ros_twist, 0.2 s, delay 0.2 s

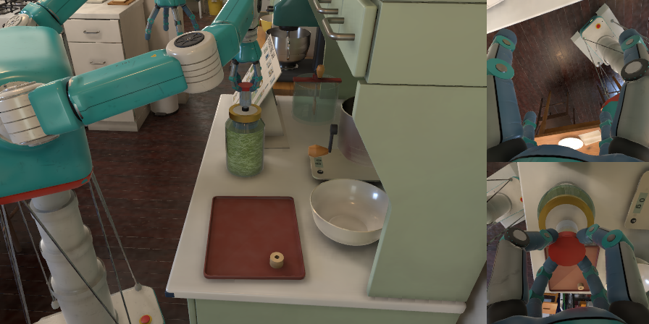R 552 -115 1126, 3 4 -100, 34 -94 -2, 33, tips 0 -23 122, 22 0 122, 0 23 122, -24 0 121. L 419 91 1231, 0 0 -100, 0 -100 0, 126, tips 0 73 123, 73 0 123, 0 -73 123, -73 0 123. Base. Camera 116 -1025 1530, 36 76 -54, 91 -43 0

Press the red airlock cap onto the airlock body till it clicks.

right_twist: {linear: {x: 0.001, y: 0.000, z: 0.036}, angular: {x: 0.00, y: 0.00, z: 0.00}}
right_gripper: {position: 0.018}
right_thumb: {thumb_x: 0.000, thumb_y: 0.000, thumb_z: 0.000}
right_index: {index_x: 0.000, index_y: 0.000, index_z: 0.000}
right_middle: {middle_x: 0.000, middle_y: 0.000, middle_z: 0.000}
right_ring: {ring_x: 0.000, ring_y: 0.000, ring_z: 0.000}
left_twist: {linear: {x: 0.000, y: 0.000, z: 0.000}, angular: {x: 0.00, y: 0.00, z: 0.00}}
left_gripper: {position: 0.126}
left_thumb: {thumb_x: 0.000, thumb_y: 0.000, thumb_z: 0.000}
left_index: {index_x: 0.000, index_y: 0.000, index_z: 0.000}
left_middle: {middle_x: 0.000, middle_y: 0.000, middle_z: 0.000}
left_ring: {ring_x: 0.000, ring_y: 0.000, ring_z: 0.000}
cmd_vel: {linear: {x: 0.000, y: 0.000}, angular: {z: 0.00}}
